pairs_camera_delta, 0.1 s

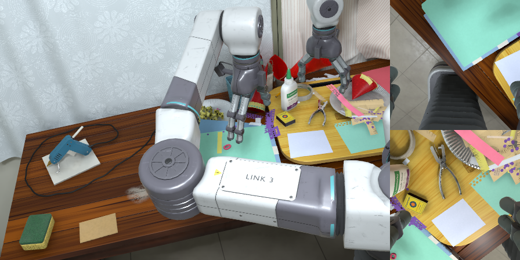R 358 -135 1278, 15 77 62, 81 26 -52, 104, tips 0 -61 146, 12 59 146, -12 59 146. L 132 -29 1069, 14 77 62, 58 -57 58, 126, tips 0 75 145, 12 -74 147, -12 -74 147. Camera 917, -14 -77 -62

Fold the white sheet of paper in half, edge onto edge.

R: position x=-17 y=+42 z=-5 rotation rx=-2.3 ry=-12.2 rz=-9.2 grip=-6 thumb thumb_x=+0 thumb_y=+1 thumb_z=-1 index index_x=+0 index_y=-1 index_z=+0 middle middle_x=+0 middle_y=-1 middle_z=+0 | L: position x=+0 y=+1 z=+0 rotation rx=+0.1 ry=+0.0 rz=+0.0
